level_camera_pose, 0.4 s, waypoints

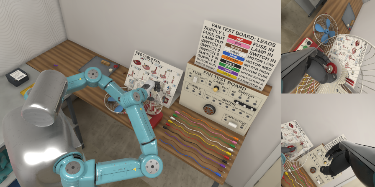R 87 811 800, 43 85 30, 38 -47 79, 34, tips 15 23 125, 21 71 125, 4 71 126. L 60 1014 991, 63 -1 78, 34 -89 -29, 39, tips 16 -19 124, 21 -72 125, 4 -73 125. Base. Camera 1281, 2 71 70, 100 -2 0
R522703450543585530538453579034t500500500i500500500m500500500 L515754498563499578534411471039t500500500i500500500m500500500 B500500500

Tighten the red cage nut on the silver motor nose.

L515754498562499578535411471040t499501500i500499500m500499500
